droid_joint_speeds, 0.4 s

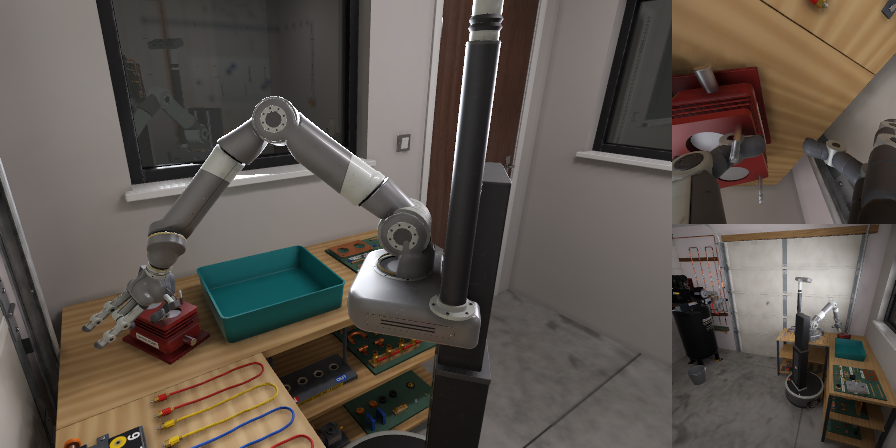R joints -2 47 18 96 -47 22 -26, 733 170 130, 39 9 -92, 31 93 22, 44, tips 0 -35 158, 30 122 159, 0 33 160, -30 125 157. Torso joints 835. Base. Camera -20 866 753, 26 -90 -35, -96 -28 0

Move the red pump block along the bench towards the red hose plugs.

[-0.02, -0.01, -0.01, 0.02, 0.00, -0.01, 0.02, 0.81, 0.000, 0.000, 0.000, 0.000, 0.000, 0.000, 0.000, 0.000, 0.000, 0.000, 0.000, 0.000, 0.000, 0.000, 0.000, 0.002]
